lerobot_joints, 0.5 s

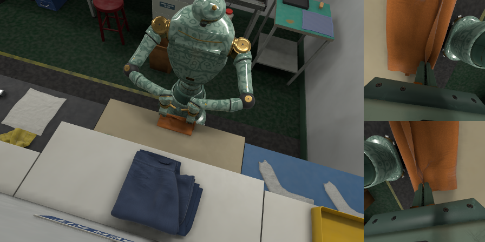R joints 61 27 -72 104 95 -117 19, 443 -95 25, 5 0 -100, 100 1 5, 2. L joints 80 26 -96 102 98 -96 18, 439 80 23, 3 0 -100, -100 0 -3, 3. Torso joints 305. Base. Camera 1065 72 1198, -46 -3 -89, -26 96 10
{"right_j1.pos": 61.4, "right_j2.pos": 26.8, "right_j3.pos": -72.1, "right_j4.pos": 104.0, "right_j5.pos": 94.8, "right_j6.pos": -117.5, "right_j7.pos": 18.9, "right_grip.pos": 2, "left_j1.pos": 80.2, "left_j2.pos": 25.9, "left_j3.pos": -95.8, "left_j4.pos": 102.4, "left_j5.pos": 97.8, "left_j6.pos": -95.9, "left_j7.pos": 18.2, "left_grip.pos": 2, "t1.pos": 304.7, "forward.pos": 0.0, "left.pos": 0.0, "turn_left.pos": 0.0}

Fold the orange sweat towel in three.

{"right_j1.pos": 55.8, "right_j2.pos": 24.9, "right_j3.pos": -71.5, "right_j4.pos": 97.5, "right_j5.pos": 87.6, "right_j6.pos": -111.8, "right_j7.pos": 11.4, "right_grip.pos": 2, "left_j1.pos": 74.3, "left_j2.pos": 24.1, "left_j3.pos": -96.5, "left_j4.pos": 95.9, "left_j5.pos": 92.8, "left_j6.pos": -91.4, "left_j7.pos": 12.9, "left_grip.pos": 3, "t1.pos": 342.0, "forward.pos": 0.0, "left.pos": 0.0, "turn_left.pos": 0.0}
